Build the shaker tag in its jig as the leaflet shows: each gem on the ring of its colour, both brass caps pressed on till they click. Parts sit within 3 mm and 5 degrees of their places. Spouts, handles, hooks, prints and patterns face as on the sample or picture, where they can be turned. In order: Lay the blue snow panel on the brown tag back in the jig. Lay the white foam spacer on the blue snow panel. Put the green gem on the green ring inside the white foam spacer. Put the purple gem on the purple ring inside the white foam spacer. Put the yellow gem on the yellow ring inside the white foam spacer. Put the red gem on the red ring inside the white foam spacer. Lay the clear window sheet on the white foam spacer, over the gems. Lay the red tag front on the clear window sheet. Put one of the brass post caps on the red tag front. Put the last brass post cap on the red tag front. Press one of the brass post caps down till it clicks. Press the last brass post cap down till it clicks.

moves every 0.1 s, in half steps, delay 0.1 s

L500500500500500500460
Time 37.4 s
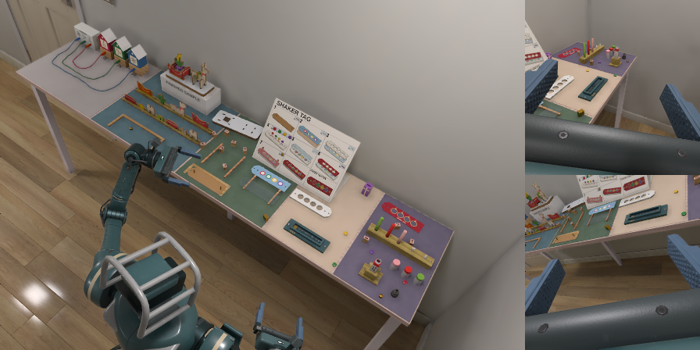C551 R538810366517529594593527475110e533859278 L467800487597507476475514404110e387863479

L506516499500500504500
L519540494501500512500
L531566491502498520500
L541584490501498526500
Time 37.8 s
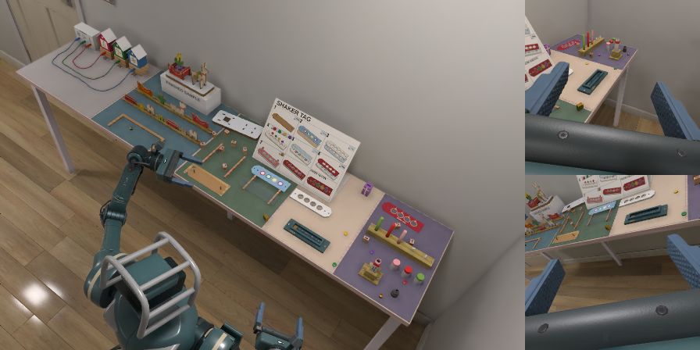C551 R538810366517530594593527475110e533859278 L470806486596513476475513404084e387864479

L549594495501500530500
L556596504503500530500
L563592515503500528500
L564584525501500526500
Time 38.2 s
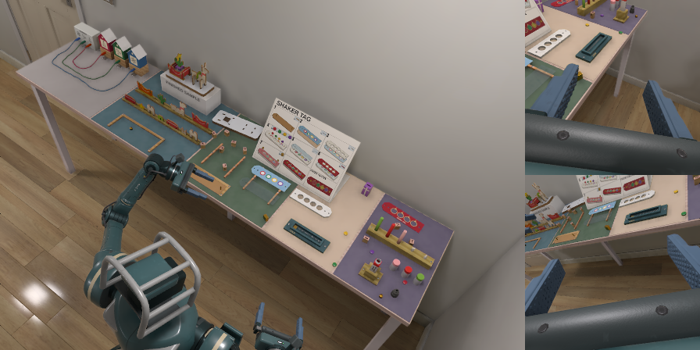C551 R538810366517530594593527475110e533859278 L481826486591534477473508404070e388866478

L567578535501500526500
L568572541503498524500
L570568546504498521500
L571562552502500518500
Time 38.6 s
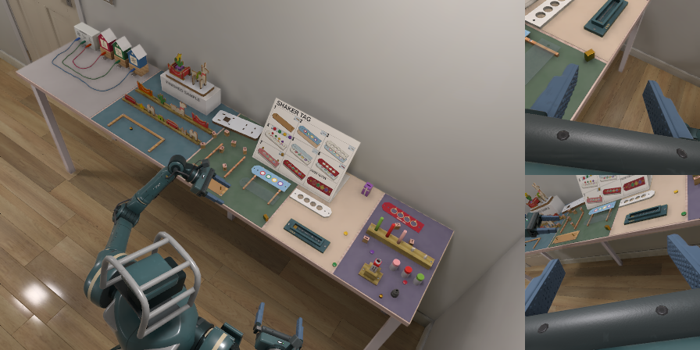C551 R538810366517530594593527475110e533859278 L496843494583551478472504404070e398864480

L571558556502500518500
L571556556502500518500
L563550551502500516500
L554542544503500514500
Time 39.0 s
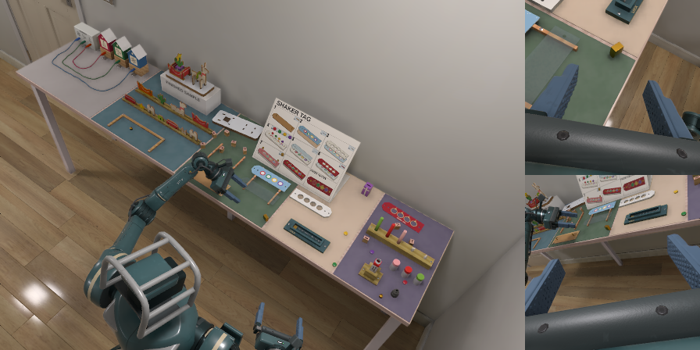C551 R538810366517530594593527475110e533859278 L511857505575563477470501405070e414859480

L541532532501498510500
L528520523501498506500
L515510514
hold
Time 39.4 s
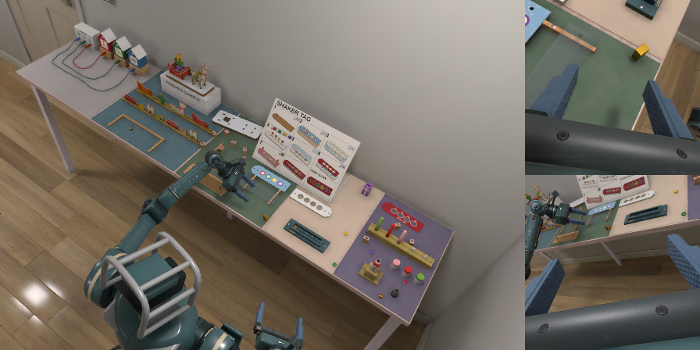C551 R538810366517530594593527475110e533859278 L519863512570568478470500405070e427852478

L502500500500500500500
L500500500
hold
B501501499
B502504497
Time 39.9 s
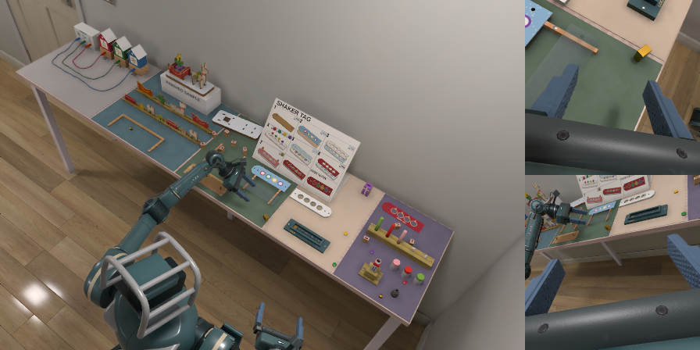C551 R538810366517529594593527475110e533859278 L520863512570568478470500405070e428851478

B505509494
B507514491
B510518488
B512522486
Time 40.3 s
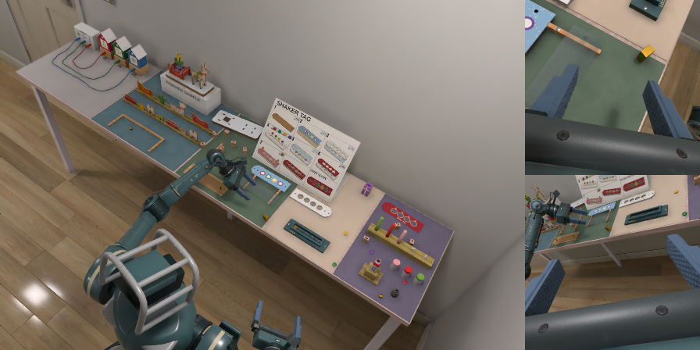C551 R536810367519529594593527473110e530859280 L520863514569568477469500405070e428851482

B514525483
B515528481
B516530479
B518533478
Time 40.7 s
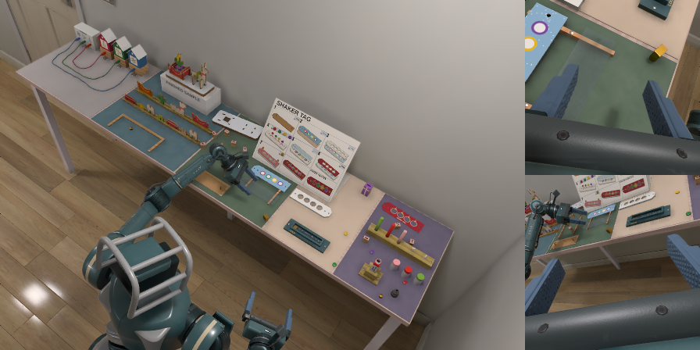C551 R530810374523529593591527468110e520859286 L522863521568568473464500407070e428851493

B519535477
B520536476
B520536475
B521536475
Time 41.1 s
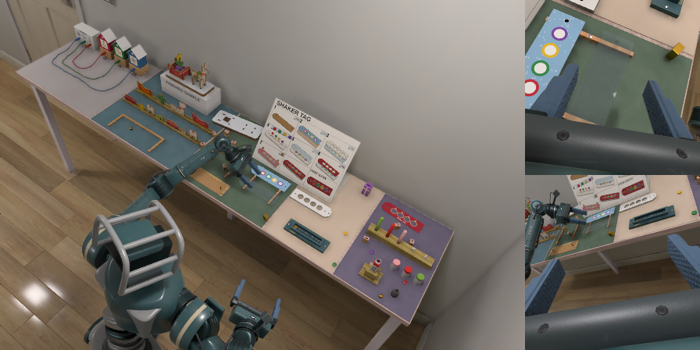C551 R522810383530529591589527462110e506859296 L524863530566568469457500410070e429851509

B521536475
B520535476
B518534478
B517532479
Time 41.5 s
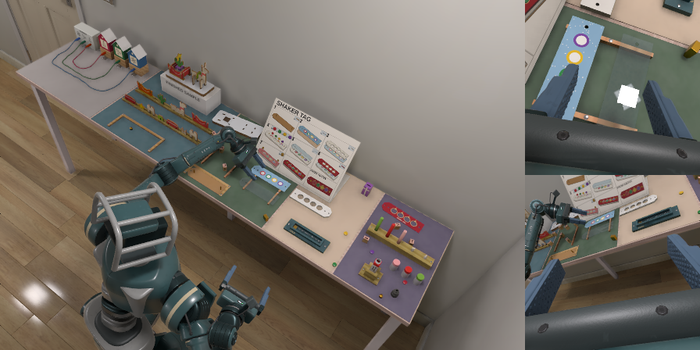C551 R515810393537530588585527455110e492859308 L529863540563568464450500413070e432851526

B516529480
B515527482
B513524484
B510520487
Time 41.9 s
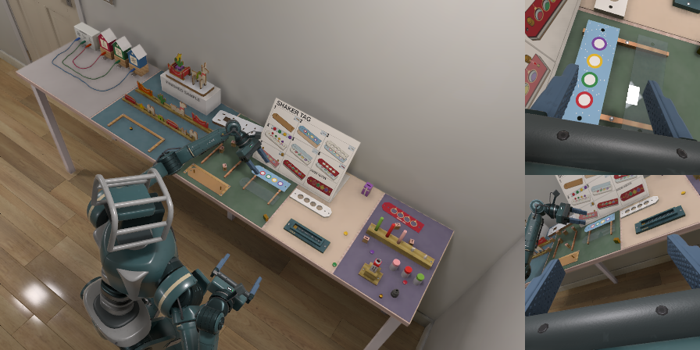C551 R510810401542529586583527450110e481859318 L532863547561568460445500416070e434851539

B508515490
B506511492
B504507495
hold
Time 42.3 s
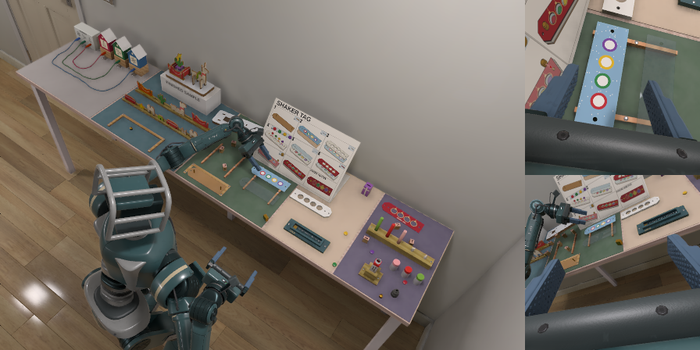C551 R507810406545530584581527447110e476859324 L534863551560568458442500418070e436851547

hold
hold
L509518495
L519534490
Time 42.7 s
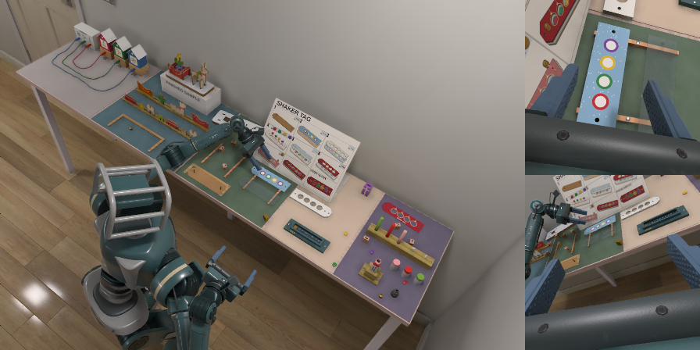C551 R507810407545529584581527447110e475859325 L535863551560568458442500418070e437851547

L526544487
L523540488
L517532490
L511522493
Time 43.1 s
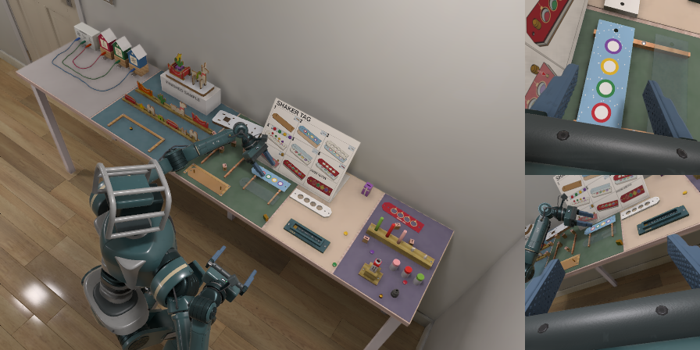C551 R507810407545529584581527447110e475859325 L539872549560568457442500419070e439854545

L506512497
hold
hold
hold
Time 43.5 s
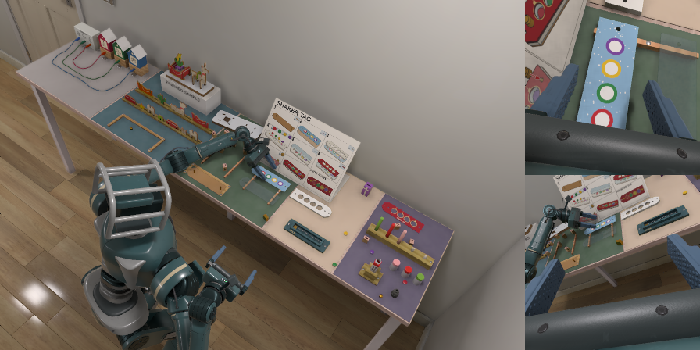C551 R507810407545530584581527447110e475859325 L541875548560568458442500418070e440855543

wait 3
L500498502
hold
L500498500500502502500
hold
L502500500500500500500
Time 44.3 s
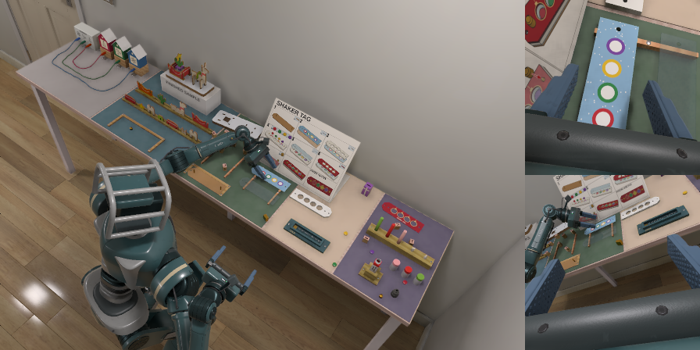C551 R507810407545529584581527447110e475859325 L541874548559568457442500419070e441854543

L502504500500500500497
L502510498
L504514496500500500497
L504518496
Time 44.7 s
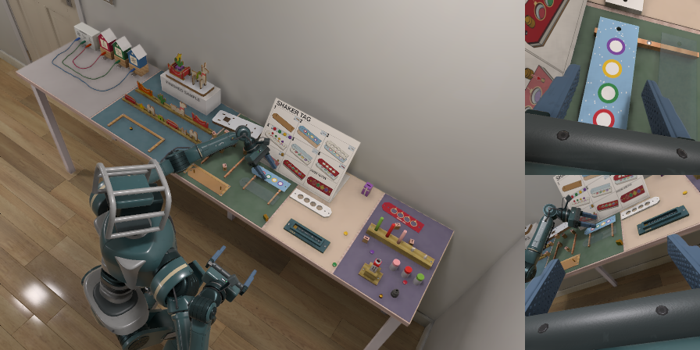C551 R507810407545529584581527447110e475859325 L541875548559569457441499419067e441854543

L504520496
L506518497
L506514497
hold
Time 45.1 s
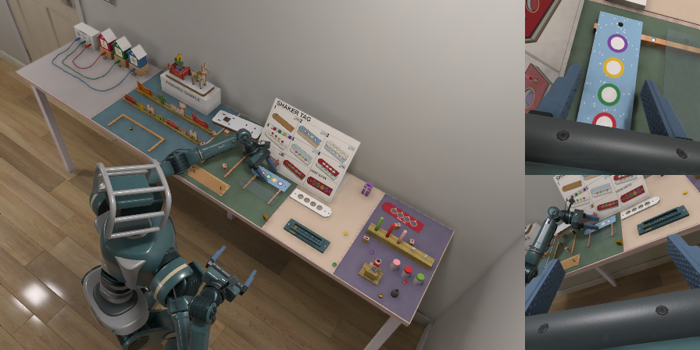C551 R507810407545530584581527447110e475859325 L542879547559569457441499419064e442855542

L500502500
L500500500502498500497
L500500500502498500496
L498500500500500500500
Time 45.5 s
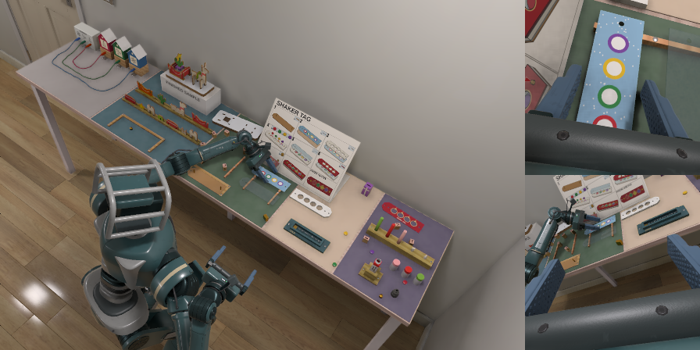C551 R507810407545530584581527447110e475859325 L543880547559569458442500419061e442856542

L498500502500502500497
L500500500
L502500498500500500497
L500500500
